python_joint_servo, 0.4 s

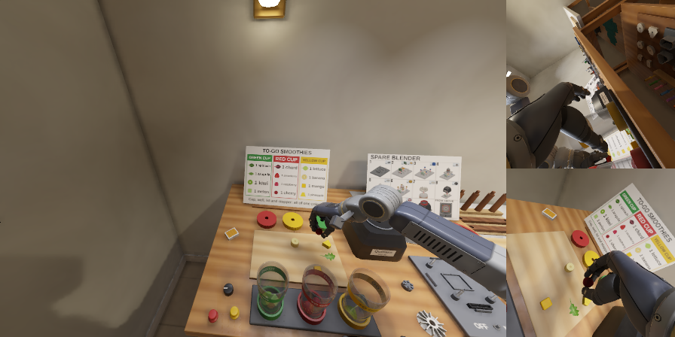R joints 55 86 -86 96 82 -58 7, 534 -182 143, 0 0 -100, 82 57 0, 16, tips 15 30 125, 24 63 126, 6 61 125, -10 40 62, -21 40 56. L joints -51 22 -53 83 -61 -69 -4, 280 -256 66, 98 1 -18, -1 100 0, 96, tips 15 12 123, 21 -106 124, 4 -106 125, -13 -107 122, -27 -102 104. Torso joints 608. Base. Camera 123 6 614, 86 8 -50, 9 -100 0
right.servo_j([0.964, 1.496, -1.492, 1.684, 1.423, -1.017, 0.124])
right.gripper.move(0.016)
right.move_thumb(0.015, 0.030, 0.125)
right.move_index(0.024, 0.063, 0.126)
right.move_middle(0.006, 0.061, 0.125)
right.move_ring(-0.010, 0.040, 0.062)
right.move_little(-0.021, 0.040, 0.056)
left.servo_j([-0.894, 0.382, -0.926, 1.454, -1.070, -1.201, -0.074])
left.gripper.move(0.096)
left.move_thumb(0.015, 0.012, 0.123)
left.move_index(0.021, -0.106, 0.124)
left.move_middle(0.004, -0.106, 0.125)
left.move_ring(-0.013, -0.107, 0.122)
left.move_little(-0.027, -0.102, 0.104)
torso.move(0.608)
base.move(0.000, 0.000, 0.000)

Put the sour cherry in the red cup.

right.servo_j([1.090, 1.576, -1.403, 1.978, 1.489, -1.104, 0.255])
right.gripper.move(0.002)
right.move_thumb(0.015, 0.037, 0.123)
right.move_index(0.023, 0.059, 0.125)
right.move_middle(0.006, 0.059, 0.125)
left.servo_j([-0.893, 0.381, -0.926, 1.455, -1.069, -1.200, -0.075])
left.move_little(-0.028, -0.104, 0.102)
